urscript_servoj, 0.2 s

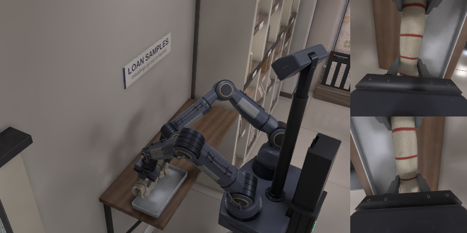R joints -25 64 22 75 -53 52 -27, 520 144 99, 24 11 -96, 96 10 26, 45. L joints 17 31 11 105 -39 32 -65, 507 266 100, 26 -6 -96, -96 -10 -25, 45. Torso joints 522. Base. Camera -262 1200 1373, 44 -67 -60, -83 -56 2
servoj([-0.4332, 1.1197, 0.3918, 1.3140, -0.9309, 0.8989, -0.4689]) # right
rq_move(150) # right
servoj([0.2928, 0.5419, 0.1915, 1.8340, -0.6728, 0.5575, -1.1275]) # left
rq_move(150) # left
set_torso([0.522])
set_base([0.000, 0.000, 0.0000])

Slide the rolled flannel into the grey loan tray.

servoj([-0.4320, 1.1146, 0.3907, 1.3217, -0.9340, 0.8915, -0.4635]) # right
rq_move(173) # right
servoj([0.2918, 0.5420, 0.1928, 1.8324, -0.6717, 0.5614, -1.1300]) # left
rq_move(172) # left
set_base([0.000, 0.000, 0.0004])
